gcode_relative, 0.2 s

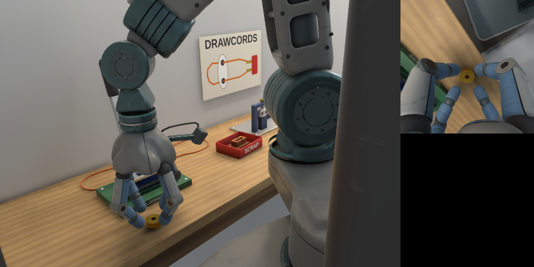R 337 156 884, 0 0 -100, -37 93 0, 42, tips 0 -30 157, 31 0 157, 0 31 157, -31 0 157. Camera -115 283 1197, 83 -44 -35, -49 -87 -7

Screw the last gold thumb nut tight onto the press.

G91 G1 X-0.1 Y0.0 Z-10.4 A0.0 B0.0 C0.0 S34.6
M100 (thumb) 0.0 3.3 0.0
M100 (index) -3.0 0.0 0.0
M100 (middle) 0.0 -3.0 0.0
M100 (ring) 2.9 0.0 0.0
